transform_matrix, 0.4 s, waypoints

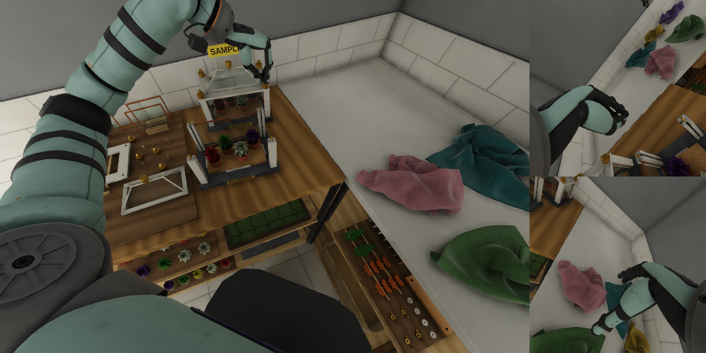R 428 -301 286, 0 0 -100, 98 20 0, 81, tips 13 -10 103, 18 89 104, 3 90 105. L 550 190 264, 8 -12 -99, -56 81 -14, 0, tips 14 -40 101, 21 -46 106, 4 -38 103. Base. Head 20 47. Camera 157 26 492, 50 24 -83, 34 -94 -6
right matrix: -0.203 0.979 -0.001 0.428 0.979 0.203 -0.003 -0.301 -0.003 -0.002 -1.000 0.286; gripper: 0.081; thumb: 0.013 -0.010 0.103; index: 0.018 0.089 0.104; middle: 0.003 0.090 0.105
left matrix: -0.823 -0.562 0.082 0.550 -0.568 0.815 -0.118 0.190 -0.001 -0.144 -0.990 0.264; gripper: 0.000; thumb: 0.014 -0.040 0.101; index: 0.021 -0.046 0.106; middle: 0.004 -0.038 0.103
base: 0.000 0.000 0.000
head: 0.351 0.819

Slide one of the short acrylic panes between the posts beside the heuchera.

right matrix: -0.198 0.980 0.003 0.427 0.980 0.198 0.000 -0.299 -0.001 0.003 -1.000 0.287
left matrix: -0.823 -0.562 0.085 0.549 -0.568 0.814 -0.121 0.189 -0.001 -0.147 -0.989 0.253; thumb: 0.011 -0.032 0.103; index: 0.021 -0.042 0.106; middle: 0.004 -0.042 0.105
base: 0.000 0.000 -0.001
head: 0.348 0.820
